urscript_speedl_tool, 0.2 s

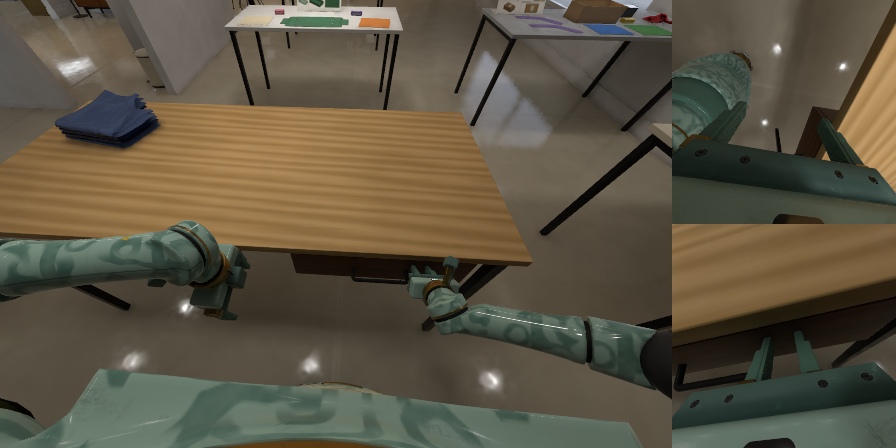R 245 639 316, 4 63 78, 100 1 -6, 30. L -213 505 204, 2 99 14, 7 -14 99, 100. Base. Camera 1421, 0 80 60, 100 0 0

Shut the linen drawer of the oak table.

speedl(in_tool([-0.039, 0.003, -0.071, -0.02, 0.04, -0.02]), a=5) # right
rq_move(186) # right
speedl(in_tool([0.000, 0.000, 0.000, 0.00, 0.00, 0.00]), a=5) # left
rq_move(23) # left
set_base([0.000, 0.000, 0.00])
